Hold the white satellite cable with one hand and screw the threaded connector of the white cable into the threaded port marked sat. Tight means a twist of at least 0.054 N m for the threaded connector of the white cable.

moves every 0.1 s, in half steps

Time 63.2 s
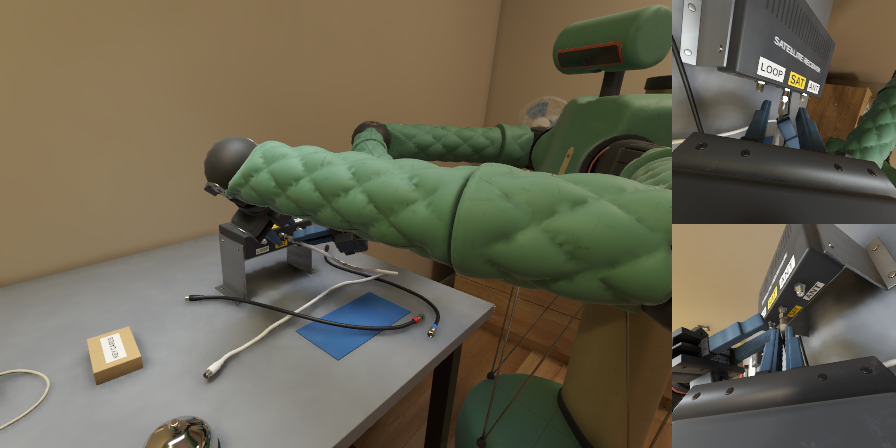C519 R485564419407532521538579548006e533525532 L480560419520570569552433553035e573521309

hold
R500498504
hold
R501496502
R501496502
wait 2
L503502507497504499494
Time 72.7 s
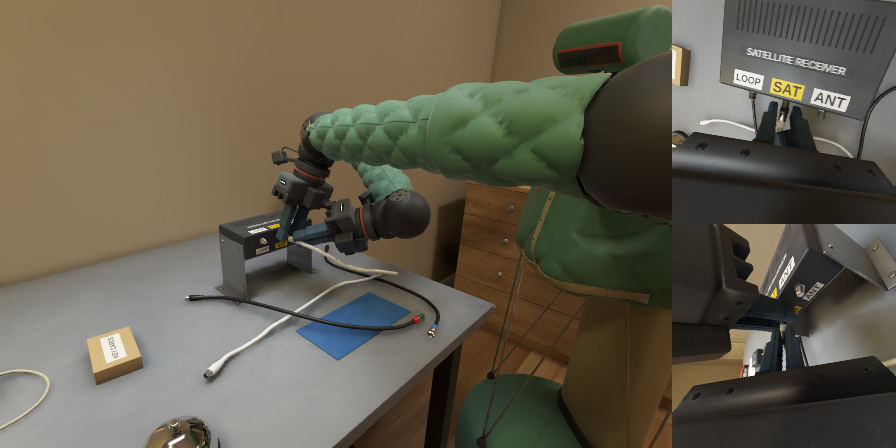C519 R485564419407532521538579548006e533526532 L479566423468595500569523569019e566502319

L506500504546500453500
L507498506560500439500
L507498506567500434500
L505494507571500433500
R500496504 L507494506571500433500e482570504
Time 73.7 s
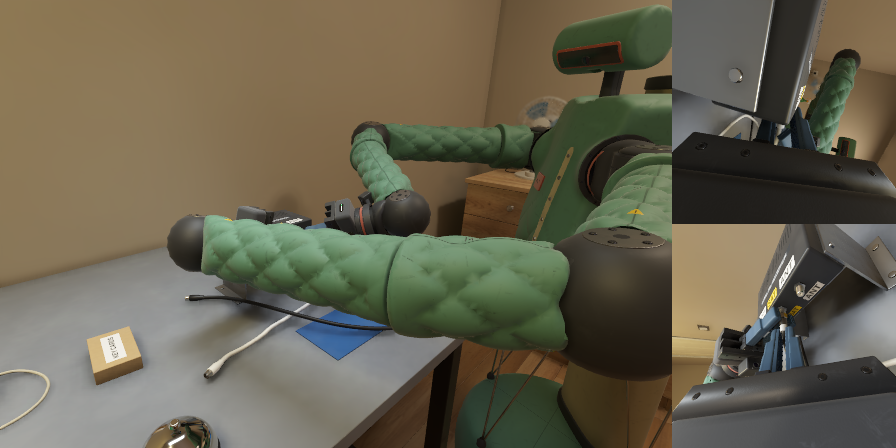C519 R485564419407532521538579548006e533526532 L481564425551521583515402515019e563534317

R501496504 L505494502524500478500
hold
hold
hold
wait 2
L503498503
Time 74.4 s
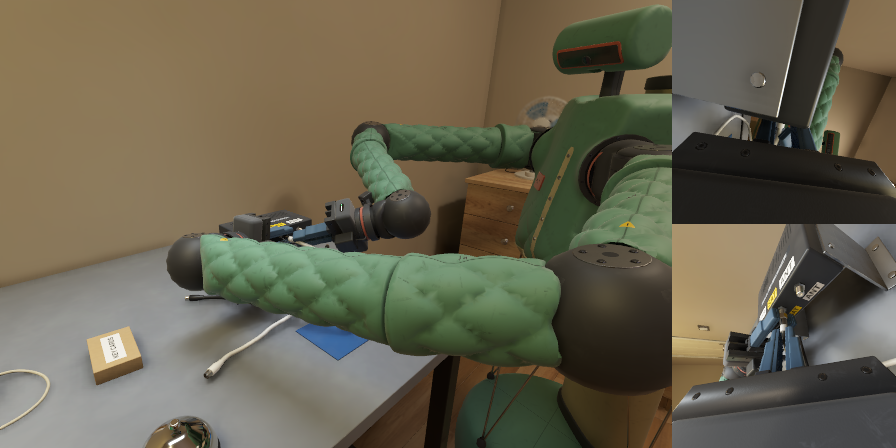C519 R485564419407532521538579548006e533526532 L481564425552512585509401509019e563538318

hold
hold
hold
L503498501500500500481
hold
hold
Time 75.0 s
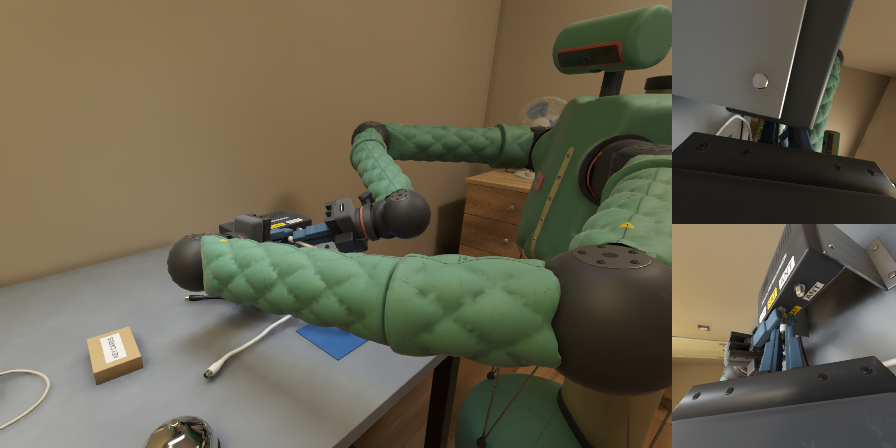C519 R485564419407532521538579548006e533526532 L481564425552512585509401509012e563538318

hold
L503496501492500507500e490488508
L503498501478500521500
L503500501461500538500
L500502500445500553500
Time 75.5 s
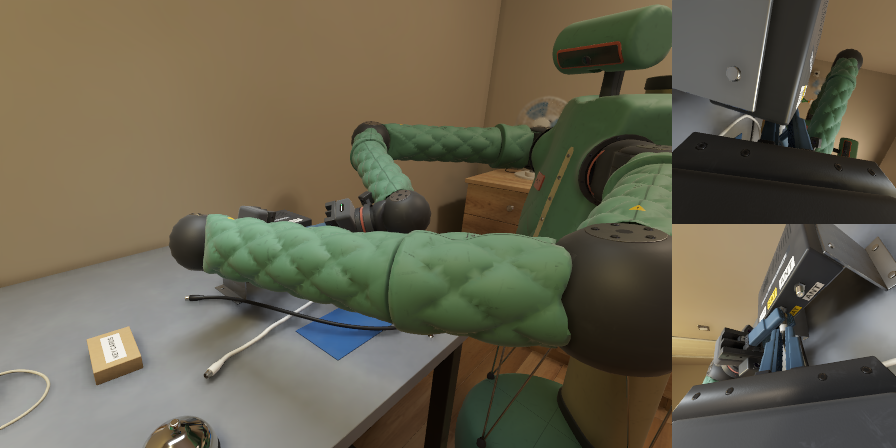C519 R485564419407532521538579548006e533526532 L481565425548533581524406524011e564531317

L499502498438500562500
L499500498433502568500e508426499
L497500499435502565500
L497498499435502565500
R499496503 L497498497437502564500
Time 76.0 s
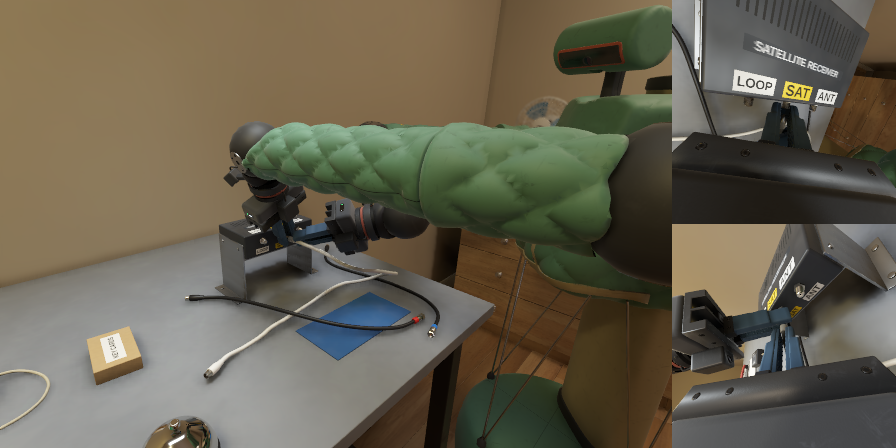C519 R485564419407531521538579548006e533526532 L480566424508592539566465567011e567512315

L497496497435502565500
L497494499441500558500e487454522
L500494500454502547500
R500498504 L501492502473502529510
L501492504489500511508
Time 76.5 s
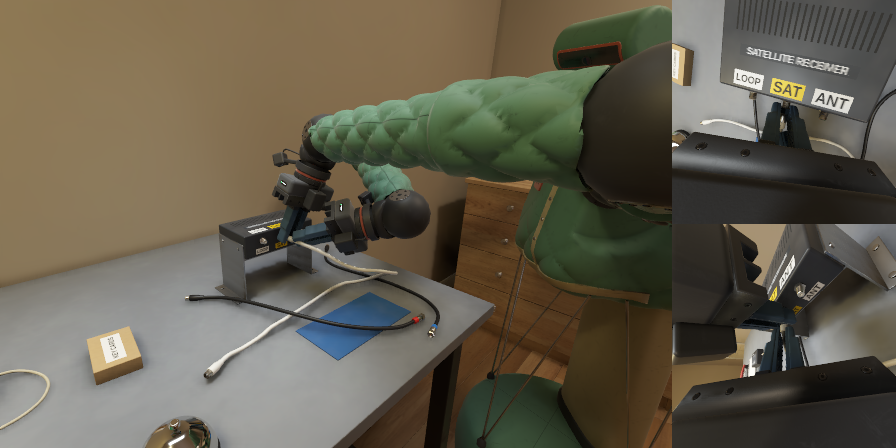C519 R485564419407532521538579548006e533526532 L479566423464593495567530568011e566501320

R501496502 L503494503498500501500
hold
L505498502508502493500
R501496504 L506498504522500479500
L505500502539500462500
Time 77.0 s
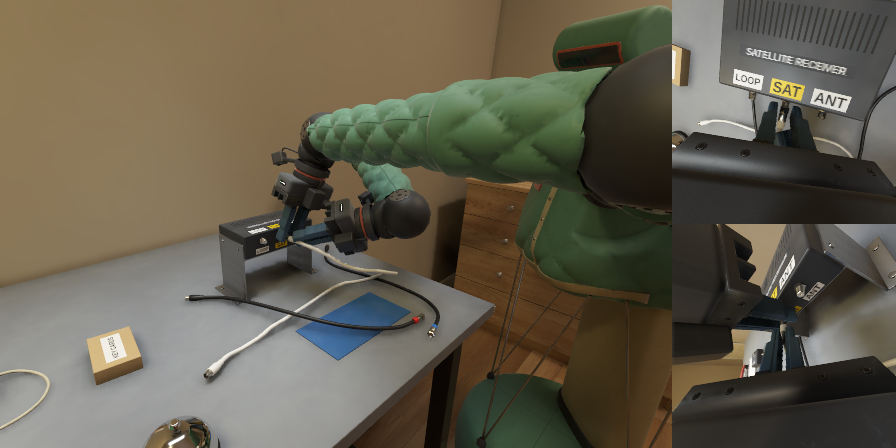C519 R485564419407532521538579548006e533526532 L479566423468595500568523569019e566502319

L506500504554500446500e503542486
L507498506565500435500
L507494508570500431500
L507494508570500431500
R500496504 L505492507569500434500
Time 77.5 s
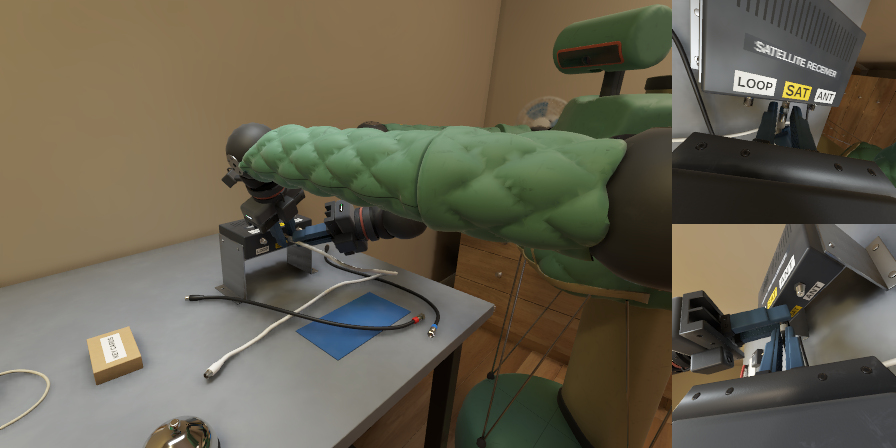C519 R485564419407532521538579548006e533526532 L480566424521583552559447560019e567516315

L507492506571500433500e473582514
L506492504572500430500e473586519
R501496504 L503492503564500438500e470582524
L501494504550500451500e476570522
L504494505532500471481
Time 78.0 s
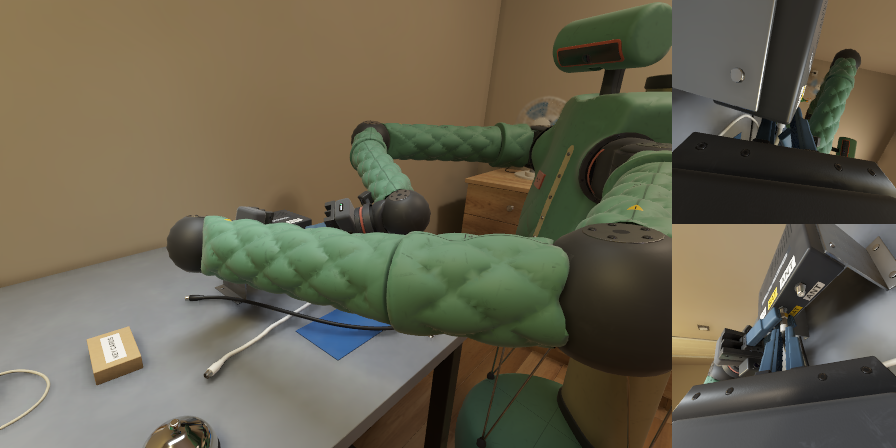C519 R485564419407532521538579548006e533525532 L481564424550526583518404519019e563534318

L506498504516500486500
hold
hold
L503498501492500507500
L503498501478500521500
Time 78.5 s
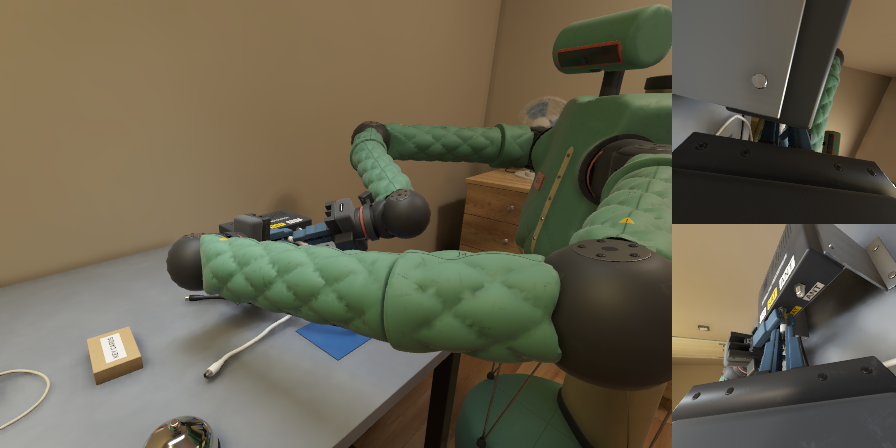C519 R485564419407532521538579548006e533525532 L481564425552515584511401511012e563536318

L503500501461500538500
L503502501445500553500e505438496
L502502499436502562500
L500502500435502565500
L499500498435502565500e511434500
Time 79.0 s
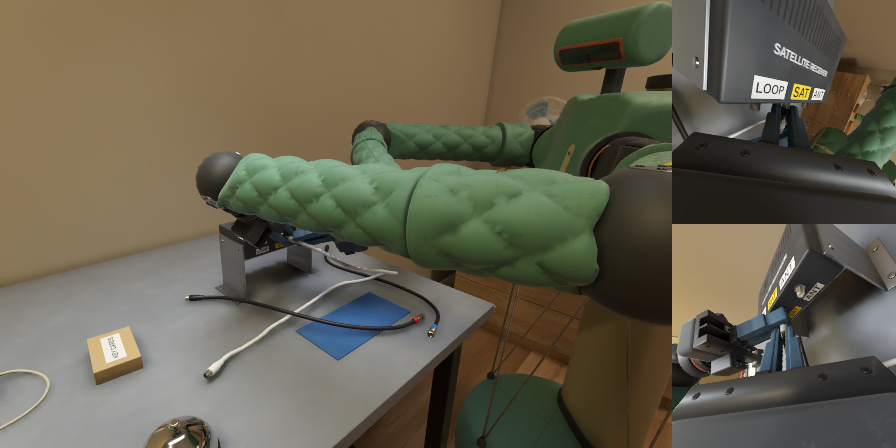C519 R485564419407532521538579548006e533525532 L481566424529574561553435554011e566519315

L499500498433502566500
L499498498433502566500
R497496503 L499498498437502564500
L497496499443502558500e489452521
R501496504 L500494500455502545500
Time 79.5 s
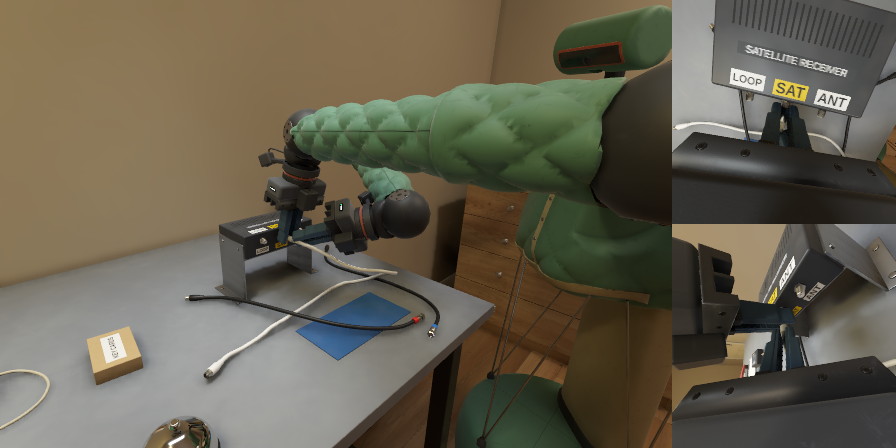C519 R485564419407532520538579548006e533526532 L479566423473596505569515570011e567502318

L501494502472500528500
L503494501488500513500
R501496502
hold
hold
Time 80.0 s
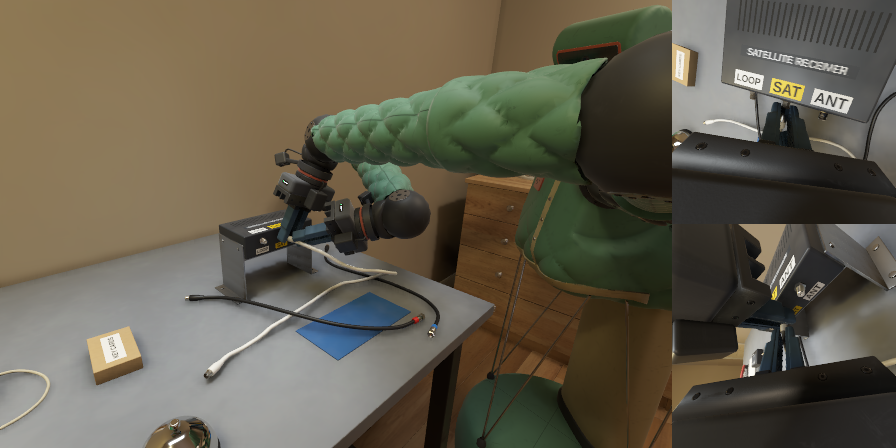C519 R485564419407532521538579548006e533526532 L479566423462592494567532567011e566499320

R501496504499500503500 L503494501500500500510
L503494503500500500508
hold
hold
hold
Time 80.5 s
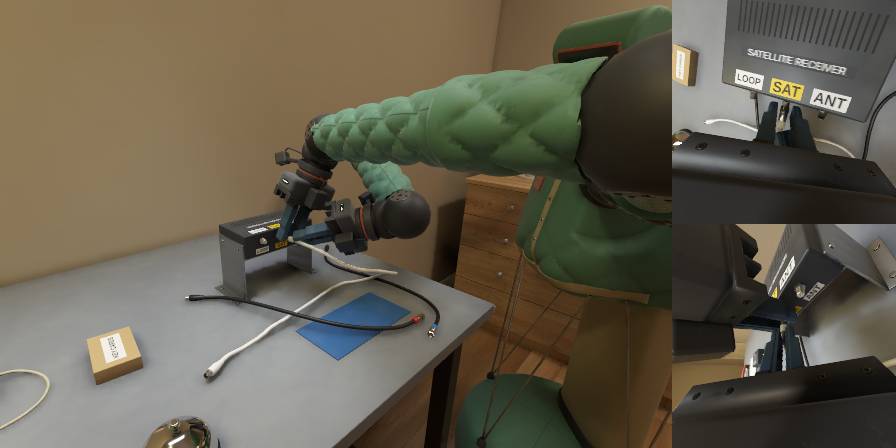C519 R485564419407531520537580548006e533526532 L479566423462592494567532567019e566499320

hold
L503498501506500493500
L503498503520500480500
L503500503539500462500
L506500504556500445500
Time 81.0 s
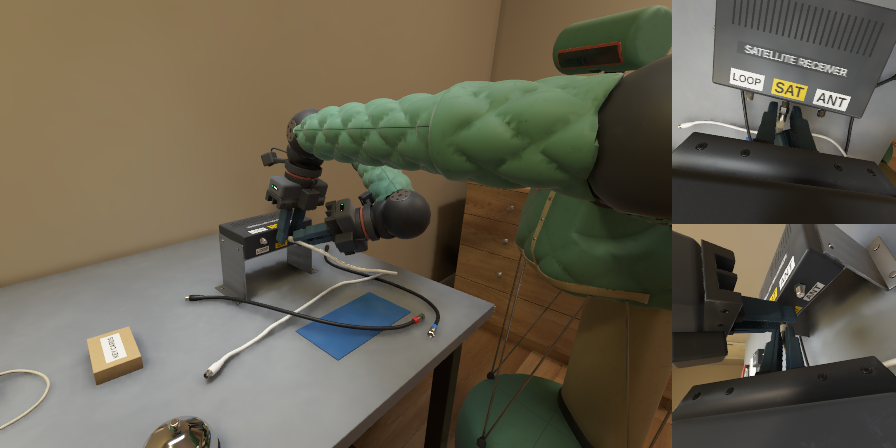C519 R485564419407531520537580548006e533526532 L480566423481597513570504571019e567503318

L507496506565500435500
L507494506569500434500e490562495
L507494506571500433500e482568503
R500496504 L505492507571500433500e476576509
L505492507570500431500e473582514
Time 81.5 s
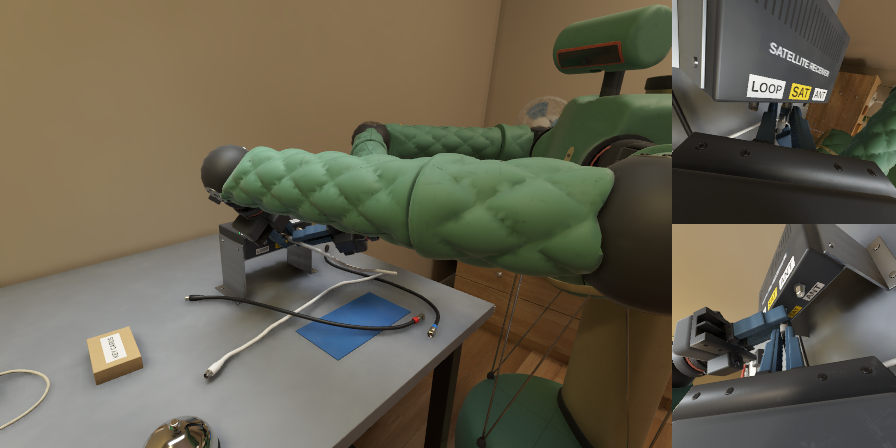C519 R485564419407531520537580548006e533526533 L481566424530572562552433553019e566518315

L505490507570500431500
L504492505563500440500
R501496504 L503494503551500453500
L503494503533500468481
L505494502
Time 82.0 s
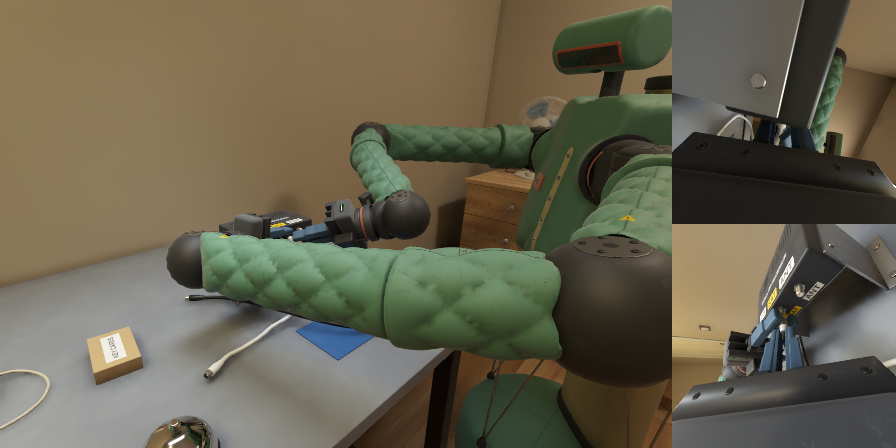C519 R485564419407531520537580548006e533526533 L481565425552515584510401511019e562536318

L505494502505500496500
R501496502
L504498500492500507500
L503498501478502521500
L503500501461502538500e497454503
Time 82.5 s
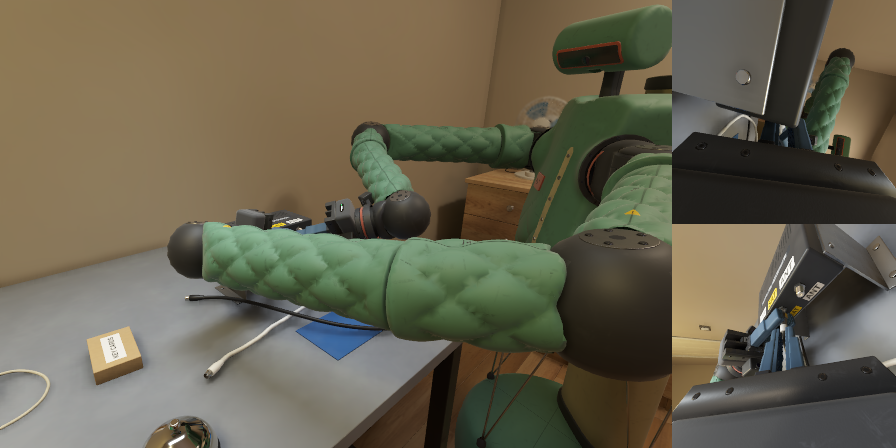C519 R485564419407531520537580548006e533526533 L481565425550527582519404519011e563534318

L503502501446500554500
L502502499436500562500
R500498504 L499502498433502566500e510428498
L499500498433502566500
L499500498433502566500
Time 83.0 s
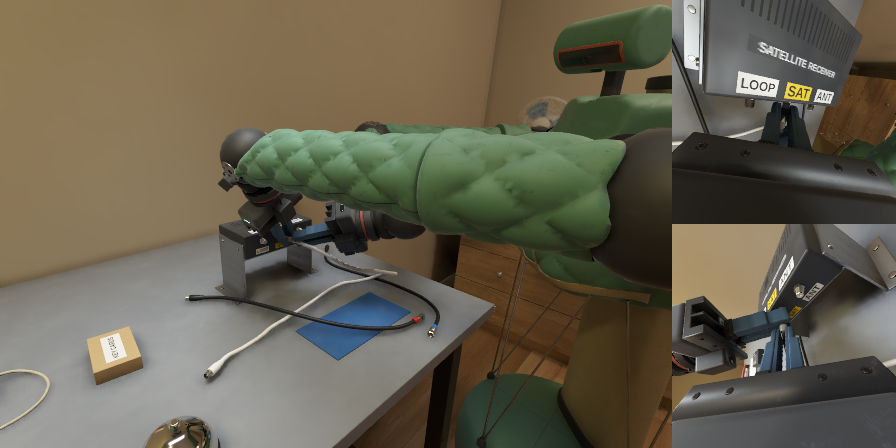C519 R485564419407531520537580548006e533526533 L480566424514588545563457564011e567514315

L499498496433502566500
L499498496433502566500e494442519
L499496498441502558500
L500494500455502545500
L500494500473502529510
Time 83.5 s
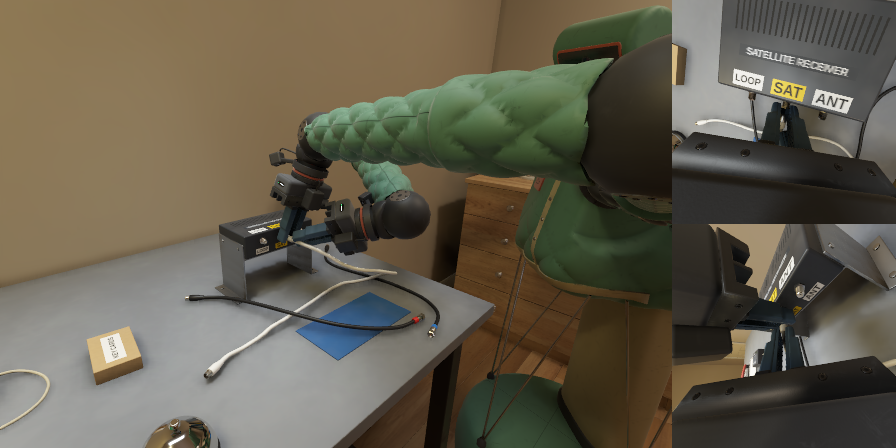C519 R485564419407531520537580548006e533526532 L479566423467594498568525569011e566500319

L503494501488502513508
hold
R501496502
L503498503508500493500
R501496504 L504498505522500479500
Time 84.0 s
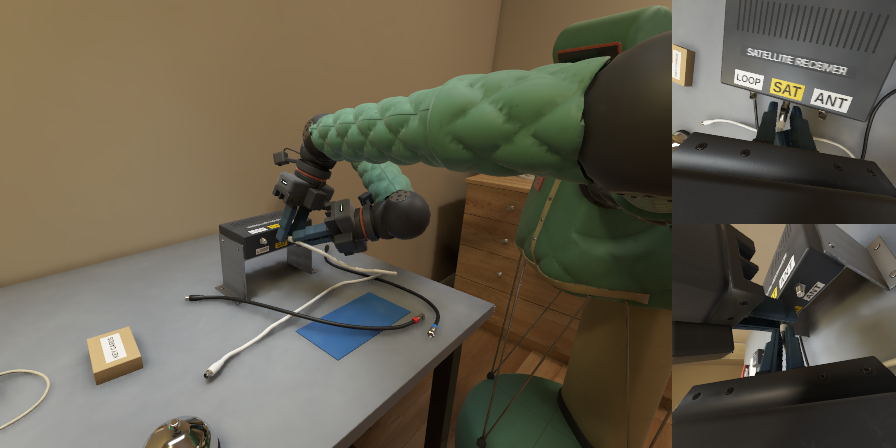C519 R485564419407531520537580548006e533526532 L479566423465594497568527568019e566499320

L505498502539500462500e506528487
L506498504554500446500
L507496506565500435500
L507496506568500432500
R500496504 L507494506571500433500
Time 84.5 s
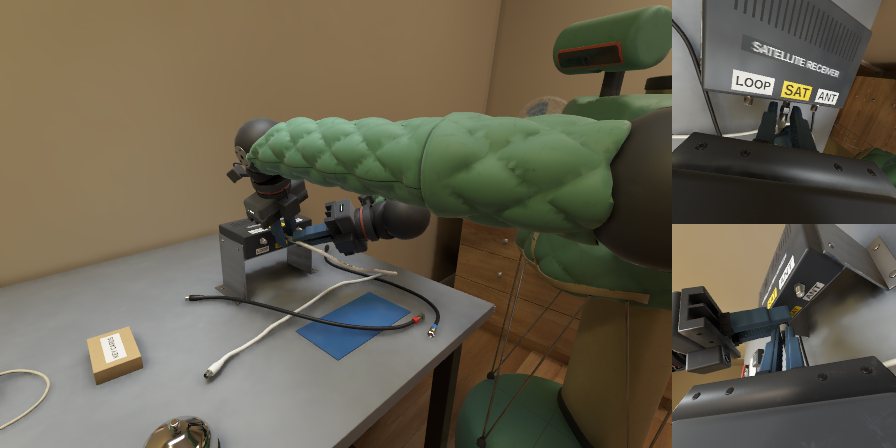C519 R485564419407531520537580548006e533526532 L480566424516587547563454563019e567511316

L507494508571500433500
L507492506570500431500e471582515
L505492507568500432500e471582519
L504492505563500440500e472576521
L503494503550500451500
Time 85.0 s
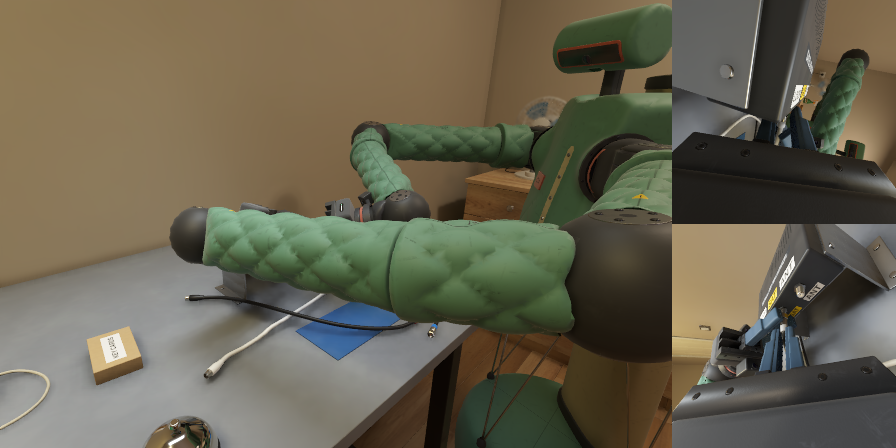C519 R485564419407531520537580548006e533526533 L481565425549532581523405523019e563530317

L503494503533500468500
R501494502
L505496502505500496500
hold
L503498501
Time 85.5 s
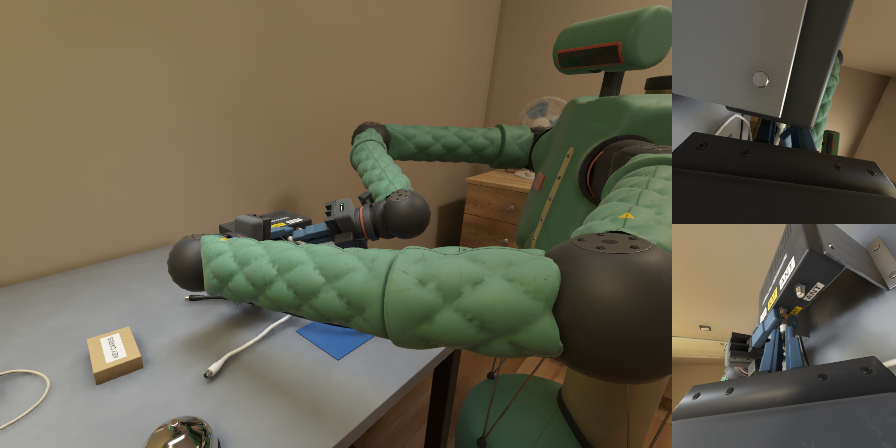C519 R485564419407531520537580548006e533526533 L481564425552512585509401508019e562535318

hold
hold
L503498501500500500481
R500496504
hold
R501496504
